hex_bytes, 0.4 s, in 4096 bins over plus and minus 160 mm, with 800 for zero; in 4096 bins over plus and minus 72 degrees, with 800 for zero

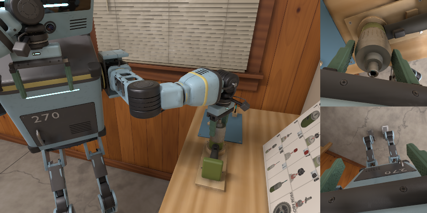R -317 244 550, 0 100 0, -92 0 -40, 110. L 225 496 706, -1 100 0, -75 0 -66, 64. Base. Camera 615, -1 48 88, 100 1 0

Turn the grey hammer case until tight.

8008008008008008000008057FE7FC7FF8023336A1800800800
